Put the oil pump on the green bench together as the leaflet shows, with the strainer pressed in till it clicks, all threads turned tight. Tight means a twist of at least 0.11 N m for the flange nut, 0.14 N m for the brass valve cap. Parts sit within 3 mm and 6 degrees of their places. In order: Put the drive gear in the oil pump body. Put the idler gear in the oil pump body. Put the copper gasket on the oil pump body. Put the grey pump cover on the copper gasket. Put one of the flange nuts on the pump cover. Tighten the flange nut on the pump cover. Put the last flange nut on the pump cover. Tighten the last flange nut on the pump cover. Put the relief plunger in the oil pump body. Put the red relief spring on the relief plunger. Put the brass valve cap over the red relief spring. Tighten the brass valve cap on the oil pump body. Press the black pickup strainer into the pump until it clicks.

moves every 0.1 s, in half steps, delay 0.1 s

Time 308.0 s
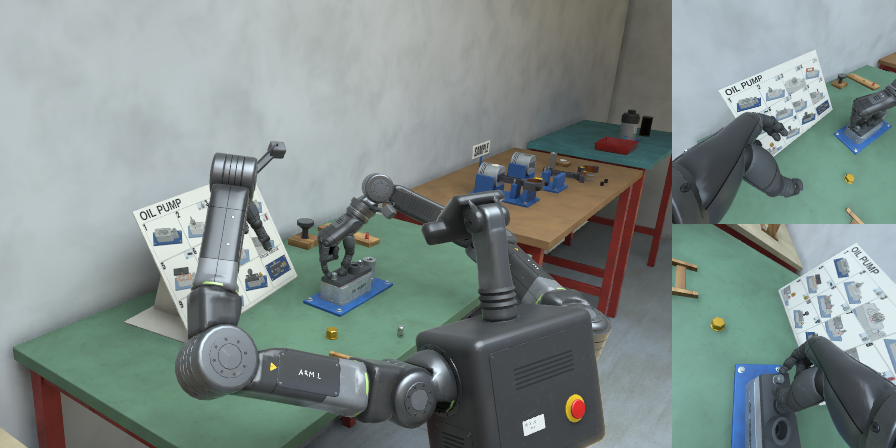C519 R507657617501600499412500453009t515530624i516564626m507544566r490540558l478540553e598638623 L467612551538587533566500425070t515496625i524411626m506411626r490460566l478461560e465626460

R504500498500480503500m500501504l500500502
Rm500500502r500500502l501500502
R503500502t499498500m500500502
Rr500500502l500500502
Rt499503501i500495500m499500504r500501503l500499503
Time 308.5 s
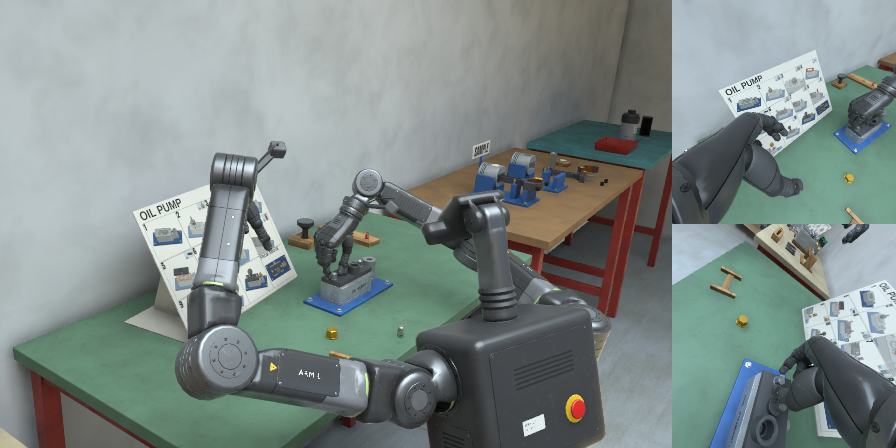C519 R507657616499600499426499432009t516530624i516565626m507544571r490539563l479540557e592639620 L467612551538587533566500425070t515496625i524411626m506411626r490460566l478461560e465626460

R503500502500502500500i500494500
Rt499504500i500494500
Rt499506500i500494500
Rt499506500i500499500
Rt501512496i503486495m500500499l500500499
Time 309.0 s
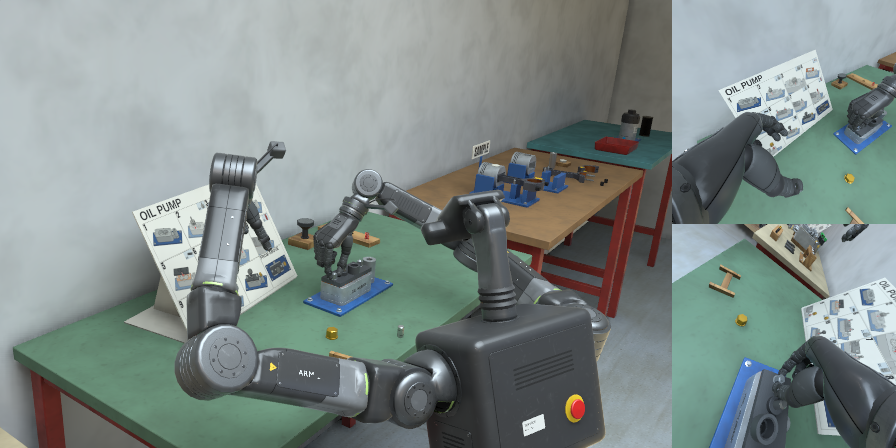C519 R507657616500600499426499433003t516534625i515560626m506544575r490540566l478539560e592639620 L466612551538587533566500425070t515496625i524411626m506411626r490460566l478461560e465626460

Rt503528487i506470485m500500497r500500497l501500497
Rt505535481i508463479
Rt503527487i505471485m500500497r500500497l501501497
Rt502519492i504479491m500500497r500500497l501501497
R504496498500502500500m500500497
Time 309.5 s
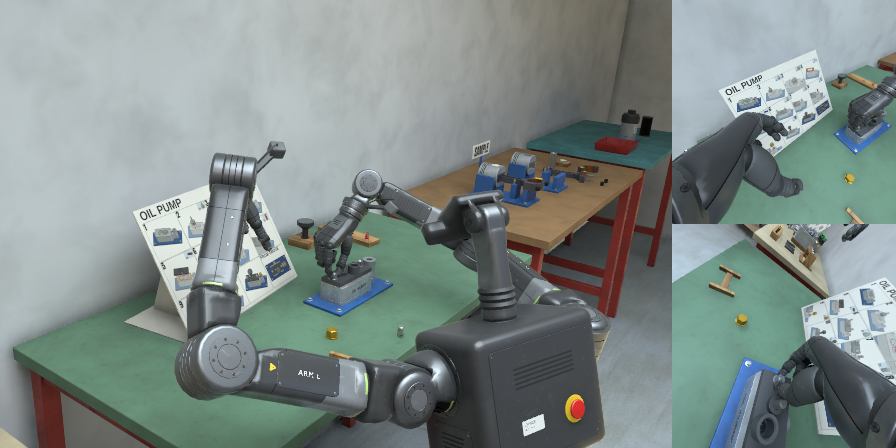C519 R507657616500600499426499433000t516537624i516558626m506544572r490540563l479539557e592639620 L466612551538587533566500425070t515496625i524411626m506411626r490460566l478461560e465626460

R504496498500504500500m500500497r500500497l500500498
R503496500500508500500m500500497r500500497l500500498
R503496500500514500500
R504496498500520500500m500500497r500501497l500501498
R504496498500524500500
